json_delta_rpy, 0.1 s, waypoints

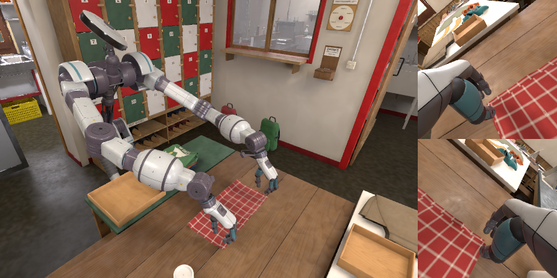R 1013 -133 73, -9 -2 -100, 98 17 -10, 30, tips 21 33 153, 30 83 154, 6 83 155. L 1004 229 75, -10 0 -100, -99 6 10, 30, tips 21 -33 153, 30 -83 155, 6 -83 154. Base. Camera 1380 -661 902, -56 66 -51, 76 65 2

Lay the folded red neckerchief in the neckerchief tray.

{"right": {"position": {"x": -20.4, "y": 6.8, "z": 14.6}, "rotation": {"roll": 0.9, "pitch": -0.5, "yaw": 6.8}, "grip": 0.26, "thumb": {"thumb_x": 0.0, "thumb_y": -1.4, "thumb_z": 0.0}, "index": {"index_x": 0.0, "index_y": 0.4, "index_z": 0.2}, "middle": {"middle_x": 0.0, "middle_y": 1.0, "middle_z": 0.2}}, "left": {"position": {"x": -2.7, "y": -5.1, "z": 14.4}, "rotation": {"roll": -0.9, "pitch": -0.9, "yaw": -8.1}, "grip": 0.26, "thumb": {"thumb_x": -0.1, "thumb_y": 0.7, "thumb_z": -0.1}, "index": {"index_x": 0.0, "index_y": 0.1, "index_z": 0.0}, "middle": {"middle_x": 0.1, "middle_y": 0.5, "middle_z": 0.0}}, "base": {"forward": -0.7, "left": -0.5, "turn_left": 0.0}}
